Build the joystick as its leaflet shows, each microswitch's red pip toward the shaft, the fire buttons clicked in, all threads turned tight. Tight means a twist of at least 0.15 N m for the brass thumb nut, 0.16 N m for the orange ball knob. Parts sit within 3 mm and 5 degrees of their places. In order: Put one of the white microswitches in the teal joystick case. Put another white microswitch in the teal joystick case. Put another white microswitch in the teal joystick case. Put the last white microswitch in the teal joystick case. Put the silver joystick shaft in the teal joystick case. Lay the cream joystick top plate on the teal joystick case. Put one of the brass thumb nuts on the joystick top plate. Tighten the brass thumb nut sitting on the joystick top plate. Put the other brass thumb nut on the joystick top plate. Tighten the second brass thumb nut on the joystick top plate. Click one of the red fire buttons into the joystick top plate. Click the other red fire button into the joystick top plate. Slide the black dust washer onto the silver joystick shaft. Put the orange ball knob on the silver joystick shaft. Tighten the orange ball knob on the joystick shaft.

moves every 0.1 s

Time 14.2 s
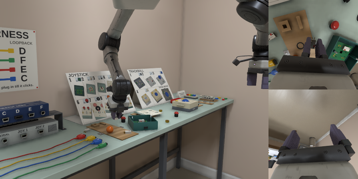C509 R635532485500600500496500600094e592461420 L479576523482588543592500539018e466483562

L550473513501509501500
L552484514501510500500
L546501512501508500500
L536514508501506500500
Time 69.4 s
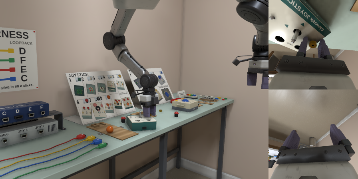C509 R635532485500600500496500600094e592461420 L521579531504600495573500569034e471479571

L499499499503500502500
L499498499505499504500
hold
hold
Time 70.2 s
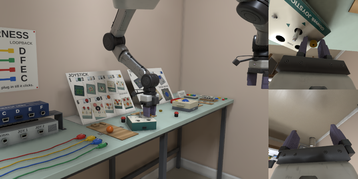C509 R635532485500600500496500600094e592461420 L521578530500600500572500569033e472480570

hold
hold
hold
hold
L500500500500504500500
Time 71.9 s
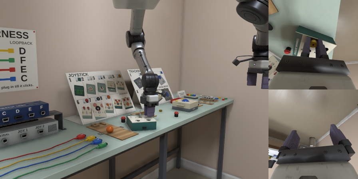C509 R635532485500600500496500600094e592461420 L521578531500600500533500406020e502475586

L501500500500553500500
L501500499500553499500
L501500499500553499500
L501500499500553500500
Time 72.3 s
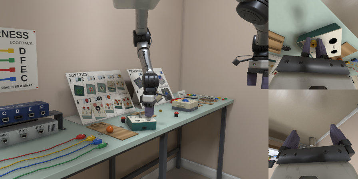C509 R635532485500600500496500600094e592461420 L521578531500600500459500409020e512474587

L501500499500553500500
L501500499500553500500
L501500498500553500500
L501500498500552500510e535498495
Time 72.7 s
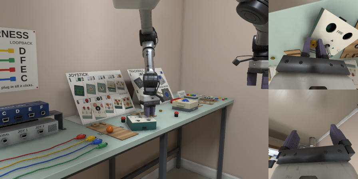C509 R635532485500600500496500600094e592461420 L521578531500600500407500463020e522473587

L500500498500546500500e544497491
L500500498500541500500e547497487
L500500498500534500500e546497484
L501500500500520500500
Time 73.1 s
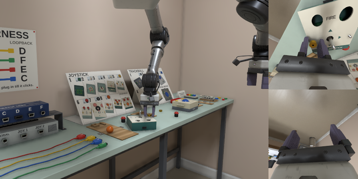C509 R635532485500600500496500600094e592461420 L521578530500600500402500522030e540472582

hold
hold
hold
hold
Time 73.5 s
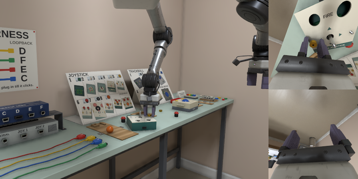C509 R635532485500600500496500600094e592461420 L521578530500600500404500528030e542472581

hold
L499500500500477500500
L500500500500454500500
L499500501500443500500
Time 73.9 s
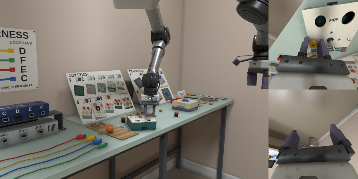C509 R635532485500600500496500600094e592461420 L521578530500600500400500497030e537472583

L500500500500442500500
L500500500500442500500
L500500500500443500500
L500500500500443499500
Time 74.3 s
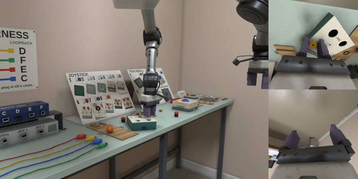C509 R635532485500600500496500600094e592461420 L521578530499600500435500424030e525473587

L500500500500443499500
L499500500500443500500
L500500501500442500500
L500500500500442500500
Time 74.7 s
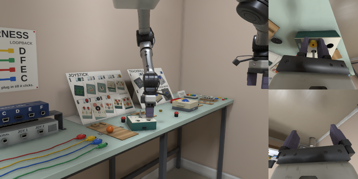C509 R635532485500600500496500600094e592461420 L521578530500600500512500401030e514474587

L500500500500443500500
L500500499500443500500
L500500499500443499500
L500500500500443500500
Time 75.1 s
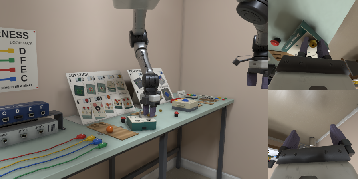C509 R635532485500600500496500600094e592461420 L521578530500600500581500441030e504475586

L500500500500442500500
L500500500501442500500
L500500499500443500500
L500500500500443500500
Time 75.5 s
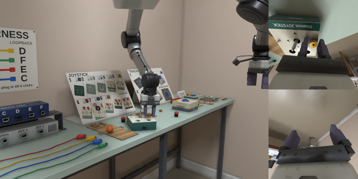C509 R635532484500600500496500600094e592461420 L521578530500600500598500520030e493476584

L500500501500443500500
L499500500500443500500
L500500499500443500500e472505483
L500500499501442500500
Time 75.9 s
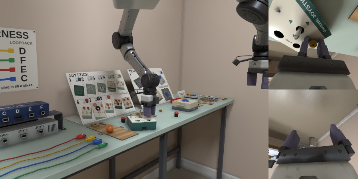C509 R635532485500600500496500600094e592461420 L521578530500600500552501585030e482478578

L501500500501442500500
L499500500500443500500
L500500500500443499500
L500500500500443499500
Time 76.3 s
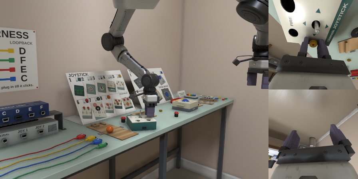C509 R635532485500600500496500600094e592461420 L521578531500600500472500596030e468481566

L500501500500443500500
L500500500500443500500e474509453
L500500499501443500500
L500500500501443500500
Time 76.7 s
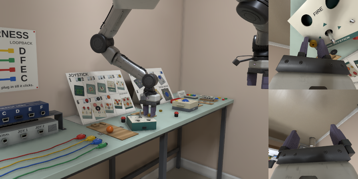C509 R635532485500600500496500600094e592461420 L521578531500600500410500544030e456484547

L501500499500443500482e487509442
L500500500500443500500
L501500500501446500500
L500501499501465500500
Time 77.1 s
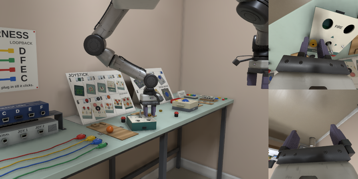C509 R635532485500600500496500600094e592461420 L521578531500600500406500465027e453488522

L501500499501485500500e501502486
L500500500
L500500500500503500500
L500500500500523500500
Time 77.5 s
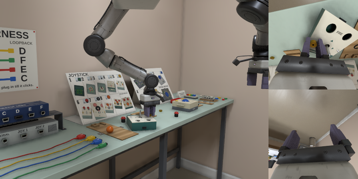C509 R635532485500600500496500600094e592461420 L521578530500600500411500454021e453488519

L501500500500544500500
L501500500500556500500
L501500500500558500500e510491562
L500500500500558500500
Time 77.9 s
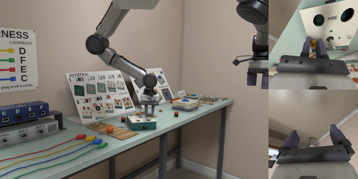C509 R635532485500600500496500600094e592461420 L521578530500600500403500523021e454486540

L500500500500558500500
L500500500500558500500
L500501500500558500500e530492550
L500501500500558500500
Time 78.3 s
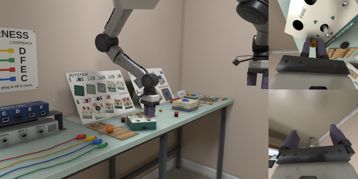C509 R635532485500600500496500600094e592461420 L521578530500600500451500587021e464482562

L500501500500558500500
L500501500500558500500
L500501500500558500500
L500501500500558500500
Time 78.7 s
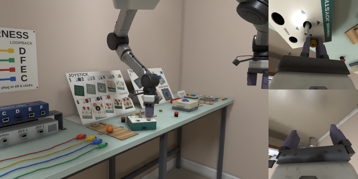C509 R635532485500600500496500600094e592461420 L521578530500600500532500595021e478479576

L500501500500558500500
L500501500500558500500
L500501500500557500500
L500501500500558500500
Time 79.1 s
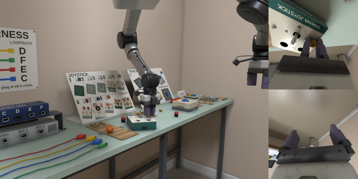C509 R635532485500600500496500600094e592461420 L521578530500600500591500541021e491477583

L500501500500558500500
L500501500501558500500
L500501500500558500500
L500501500500558500500
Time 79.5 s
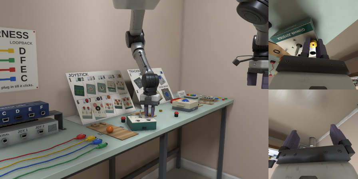C509 R635532485500600500496500600094e592461420 L521578530500600500592500460021e502475586

L500501500500558500500
L500501500500557500500
L500501500500557500500
L500501500500558500500
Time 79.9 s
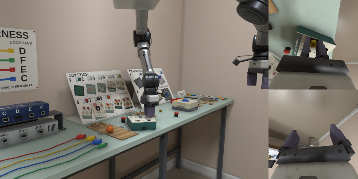C509 R635532485500600500496500600094e592461420 L521578530500600500533500406021e512474588

L500501500500558500500
L500501500500558500500
L500501500500558500500
L500501500500558500500
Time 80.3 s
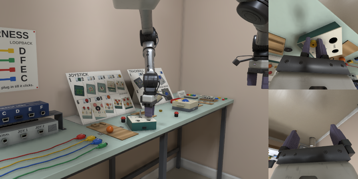C509 R635532485500600500496500600094e592461420 L521578530500600500452500412021e522473587

L500501500500557500500
L500501500500557500500
L500501500500558500510e533498490
L500501500500558500509
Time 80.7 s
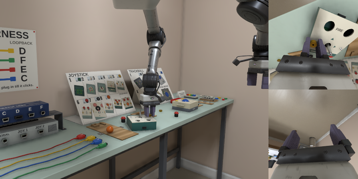C509 R635532484500600500496500600094e592461420 L521578531500600500403500475021e534472585

L500501500500554500500
L500501500500535500500
L500501500500514500500
hold
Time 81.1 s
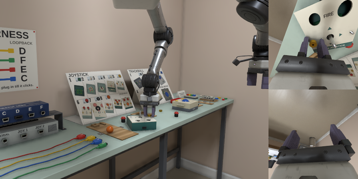C509 R635532485500600500496500600094e592461420 L521579531500600500404500527030e543472581

hold
hold
hold
L500500499500477500500
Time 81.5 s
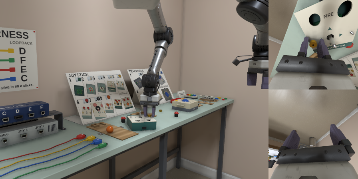C509 R635532485500600500496500600094e592461420 L521578530500600500403500525030e543472581

L500500499500454500500
L499500501500443500500
L500500500500442500500
L501500500500442500500
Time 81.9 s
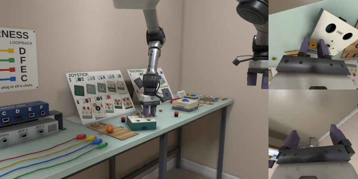C509 R635532485500600500496500600094e592461420 L521578530499600500415500447030e532472585

L500500500500443499500
L500500500500443499500
L500500500500443500500
L500500500500442500500
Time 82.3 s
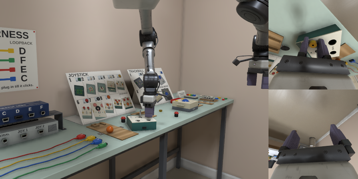C509 R635532485500600500496500600094e592461420 L521578530500600500481500402030e520473587

L500500501500442500500
L499500500500443499500
L500500500500443499500
L500500499500443500500
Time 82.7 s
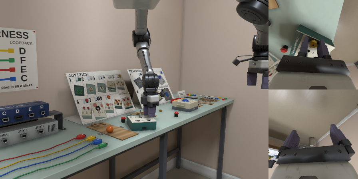C509 R635532485500600500496500600094e592461420 L521578531500600500560500420030e510474587

L500500500500443500500
L500500500500443500500
L500500500500442500500
L500500500500442500500
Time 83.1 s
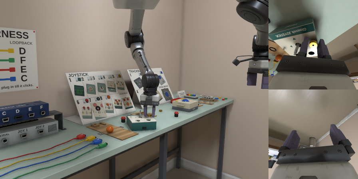C509 R635532485500600500496500600094e592461420 L521578531500600500599500490030e500476585

L500500499500443500500
L500500500500443500500
L500499500500443500500
L500500500501442500500
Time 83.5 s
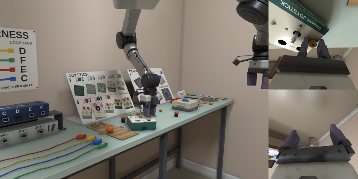C509 R635532485500600500496500600094e592461420 L521578531500600500575501566030e488477581

L500500499501442500500
L500500499500443499500
L500500500500443499500
L500500501500443500500
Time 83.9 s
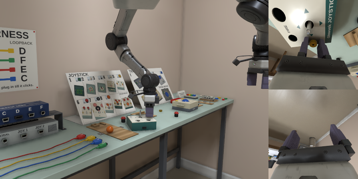C509 R635532485500600500496500600094e592461420 L521578531500600500502500600030e475480573

L500500500500443500500
L500500500500443500500e469508463
L499500499500443500500
L500500499500443500500
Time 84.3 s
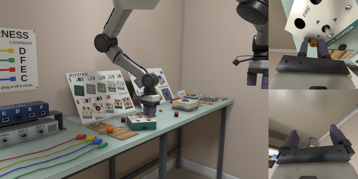C509 R635532485500600500496500600094e592461420 L521578530500600499428500569030e462483558

L500500499501443500500e477508448
L500500500501443500500
L501500500501443500482
L500500500500443500500
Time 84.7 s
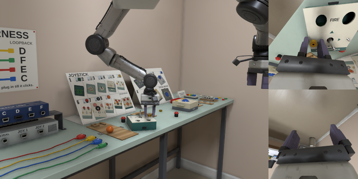C509 R635532485500600500496500600094e592461420 L521578531500600500400500494030e454486535

L500500499500446500500e497507443
L500500500501465500500
L501500500501485500500
hold
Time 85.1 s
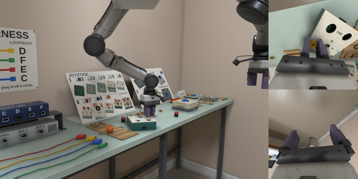C509 R635532484500600500496500600094e592461420 L521578530500600500412500452021e453488518

L500500500500503500500
L501500500500523500500
L501500500500544500500
L501500500500555500500e504492561
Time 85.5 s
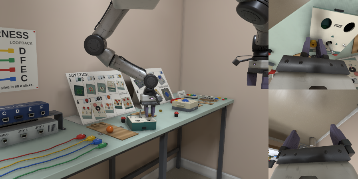C509 R635532485500600500496500600094e592461420 L521578530500600500400500491021e453487527

L501500500500558500500
L501500500500559500500
L501500500500558500500
L501500500500558500500
